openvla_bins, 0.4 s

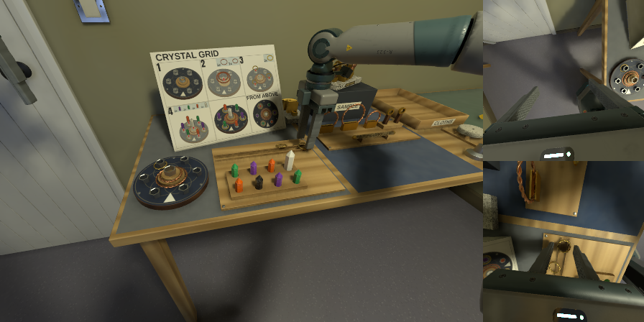R 202 -68 629, 0 79 61, 21 60 -77, 50. L -519 -125 408, 0 79 62, 98 -13 17, 128. Base. Head -12 38. Camera 368, 0 -79 -62

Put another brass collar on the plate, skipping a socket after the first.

128 134 133 128 128 128 100 128 128 128 128 128 128 255 128 128 128 128 128
